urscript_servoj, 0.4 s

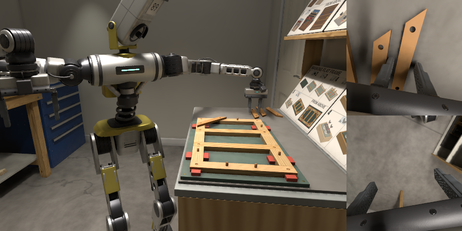R joints -12 99 31 125 -72 100 -140, 309 -348 1045, 0 0 -100, 0 100 0, 110. L joints 102 120 -103 82 84 -86 107, 134 681 883, 0 0 -100, -58 -82 0, 39. Torso joints 391. Base. Camera 1043 -270 1234, -86 42 -29, 45 89 -2
servoj([-0.2156, 1.7345, 0.5454, 2.1751, -1.2507, 1.7439, -2.4472]) # right
rq_move(0) # right
servoj([1.7817, 2.1019, -1.8053, 1.4254, 1.4716, -1.5053, 1.8664]) # left
rq_move(165) # left
set_torso([0.391])
set_base([0.000, 0.000, 0.0000])

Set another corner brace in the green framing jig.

servoj([-0.2155, 1.7350, 0.5458, 2.1748, -1.2498, 1.7438, -2.4472]) # right
servoj([1.7867, 2.1002, -1.8382, 1.4194, 1.4748, -1.4740, 1.8644]) # left
set_base([0.000, 0.000, -0.0001])
